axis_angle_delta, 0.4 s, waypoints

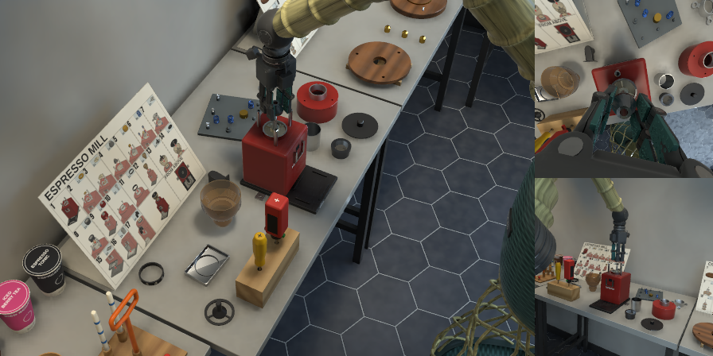R 744 -275 261, 1 -1 -100, -70 -71 0, 34. Base. Camera 485 972 1452, 14 -64 -75, -98 -21 0

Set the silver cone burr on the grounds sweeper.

position: 0.0 0.1 -0.5; rotation: 0.97 0.10 -0.22 0.2; gripper: 2.9
base: 0.0 0.0 0.0
